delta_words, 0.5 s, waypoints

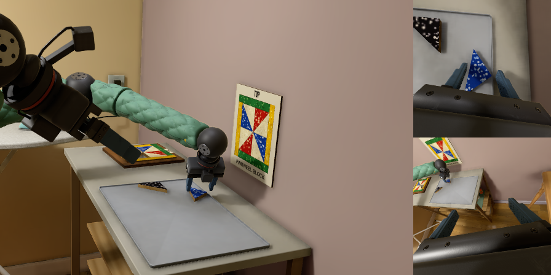R -131 168 625, 53 60 61, 69 12 -71, 110. L 13 505 1368, -13 85 52, 97 0 24, 64. Base. Camera 540, 2 24 97, 100 -7 0

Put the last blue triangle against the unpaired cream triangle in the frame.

R right 0 tipaway 0 L down 8 tipaway 0 B500499500
